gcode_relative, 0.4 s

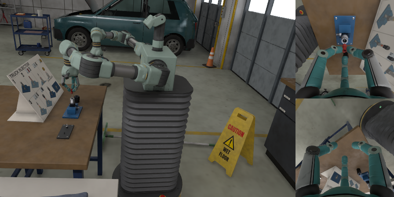R 404 -375 152, 0 0 -100, -34 94 0, 43, tips 0 -30 146, 26 15 146, -26 15 146. L 516 75 156, 0 -7 -100, 90 44 -3, 19, tips 0 13 147, 11 -8 146, -22 -13 147. Base. Camera 288 1360 711, -15 -89 -42, -99 13 8

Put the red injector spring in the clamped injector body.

T1 G91 G1 X0.0 Y0.0 Z0.0 A0.0 B0.0 C0.0 S43.6
T2 G91 G1 X-0.5 Y-1.0 Z-9.4 A0.0 B0.0 C0.0 S4.3
